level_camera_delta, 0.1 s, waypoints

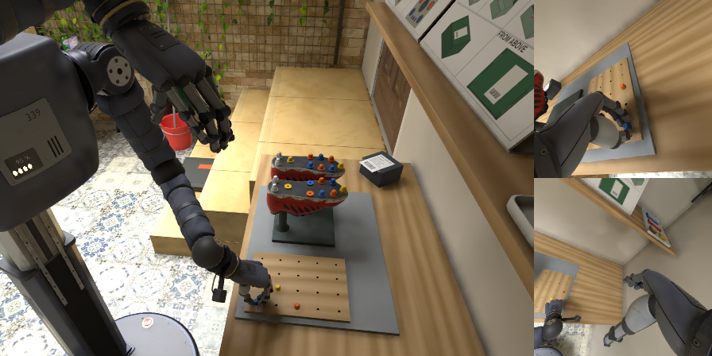R -106 230 415, 0 100 0, 89 0 -45, 96, tips 15 -12 123, 21 106 124, 4 106 125, -13 107 122, -28 104 102. L -28 806 515, 0 100 0, -99 0 -16, 10, tips 15 -33 125, 24 -58 126, 6 -58 126, -10 -40 67, -22 -40 59. Base. Camera 843, 0 61 79, 100 0 0

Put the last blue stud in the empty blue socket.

R500500500 L501500500500500500490t501491498i500501499m500502499r500500499l500500500 B500500500
